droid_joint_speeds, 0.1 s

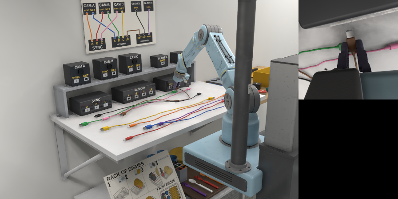R joints 30 52 9 76 -2 35 -40, 705 -261 894, 42 0 -91, 0 -100 0, 15. Torso joints 505. Base. Camera -605 1013 1401, 74 -60 -30, -64 -77 -4

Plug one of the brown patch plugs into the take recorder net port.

[-0.04, 0.04, -0.02, -0.11, -0.02, 0.07, 0.01, 1.00, 0.000, 0.000, 0.000, 0.00]
